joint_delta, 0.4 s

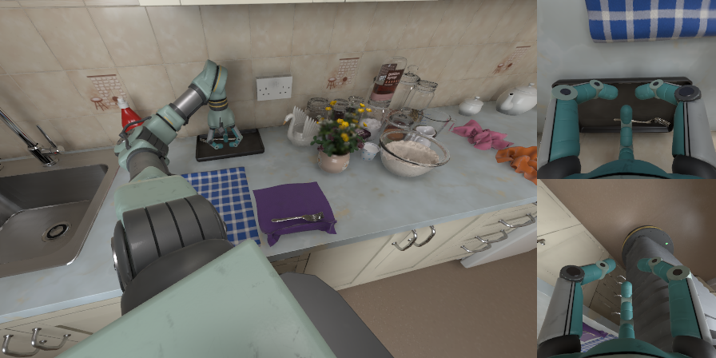R joints 86 43 -72 133 145 -129 -42, 356 -171 1020, 0 0 -100, -100 0 0, 37, tips 0 -26 147, 23 13 146, -24 14 147. L joints -16 75 40 88 -165 145 115, 294 664 977, 1 1 -100, -99 -10 -1, 28, tips 0 22 133, 19 -11 132, -19 -11 133. Torso joints 376. Base. Head 55 45. Camera 71 69 1413, 40 58 -71, 82 -57 0

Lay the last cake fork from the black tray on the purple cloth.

R500500500500500500500499t500500500i501501500m500500500 L601517416372490447798501t500500500i500500500m500500500 B500500500 E499500
